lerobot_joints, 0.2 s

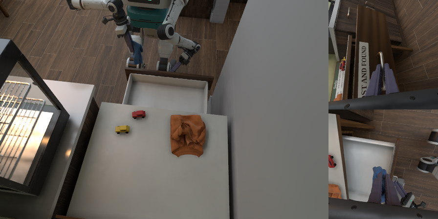R joints 101 22 -79 91 -82 89 -20, 484 -5 910, 13 25 -96, -99 0 -14, 8. L joints 77 -16 143 117 153 115 -57, 406 212 630, 71 -57 -41, -50 -1 -86, 9. Torso joints 194. Base. Camera 1374 294 1829, -49 -6 -87, -14 99 1
{"right_j1.pos": 101.1, "right_j2.pos": 21.8, "right_j3.pos": -79.1, "right_j4.pos": 91.0, "right_j5.pos": -81.9, "right_j6.pos": 88.5, "right_j7.pos": -19.8, "right_grip.pos": 6, "left_j1.pos": 77.2, "left_j2.pos": -15.8, "left_j3.pos": 143.1, "left_j4.pos": 117.4, "left_j5.pos": 152.7, "left_j6.pos": 115.4, "left_j7.pos": -57.3, "left_grip.pos": 7, "t1.pos": 194.2, "forward.pos": 0.0, "left.pos": 0.0, "turn_left.pos": 0.0}

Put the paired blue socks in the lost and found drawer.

{"right_j1.pos": 101.2, "right_j2.pos": 21.9, "right_j3.pos": -79.0, "right_j4.pos": 91.3, "right_j5.pos": -81.8, "right_j6.pos": 88.5, "right_j7.pos": -19.6, "right_grip.pos": 4, "left_j1.pos": 77.2, "left_j2.pos": -14.2, "left_j3.pos": 144.8, "left_j4.pos": 118.9, "left_j5.pos": 150.1, "left_j6.pos": 116.5, "left_j7.pos": -60.1, "left_grip.pos": 0, "t1.pos": 194.3, "forward.pos": 0.2, "left.pos": 0.1, "turn_left.pos": 0.0}
